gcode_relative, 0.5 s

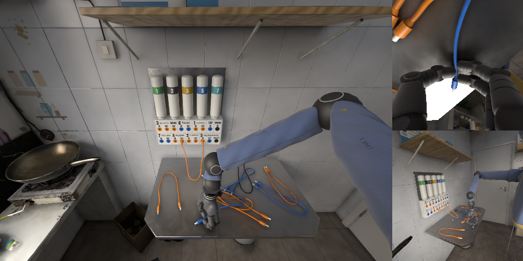R 548 14 6, -6 7 -100, -76 -65 0, 1, tips 0 -15 159, 15 7 160, -15 10 159. Base. Head 7 31. Camera 147 8 769, 85 11 -52, 13 -99 0

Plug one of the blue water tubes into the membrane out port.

G91 G1 X-0.5 Y-0.5 Z41.1 A0.0 B0.0 C0.0 S0.0
M100 (thumb) 0.0 -1.1 1.0
M100 (index) 0.0 0.6 1.1
